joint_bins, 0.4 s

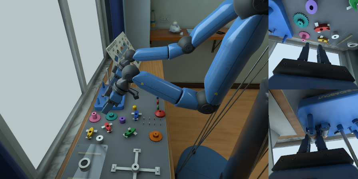R joints -24 38 48 2 -51 -3, 714 71 937, 51 26 -82, -45 89 0, 25. L joints 12 4 109 -9 -79 14, 558 347 989, 52 26 -82, -45 89 0, 30. Torso joints 778. Base. Camera 132 819 1502, 41 -73 -55, -88 -47 -4

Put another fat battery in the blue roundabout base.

128 130 119 128 135 128 107 128 128 128 128 128 128 80 128 128 128 128
